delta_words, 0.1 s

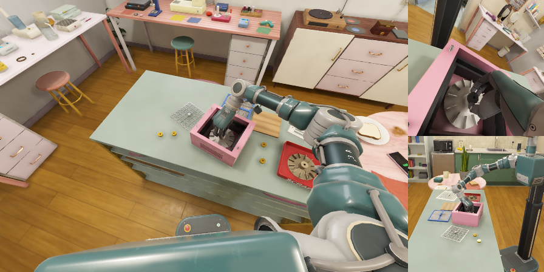R 88 599 390, 0 100 1, -72 0 -69, 22, tips 14 26 124, 24 63 126, 6 63 125, -10 40 59, -21 40 54. Base. Head -5 58. Camera 666, 0 85 53, 100 0 0

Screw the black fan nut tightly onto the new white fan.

R down 1 away 1 cw 27 tipleft 1 close 15t503511498i499492498m500495498r500501499l500501498 B500500500 E501499
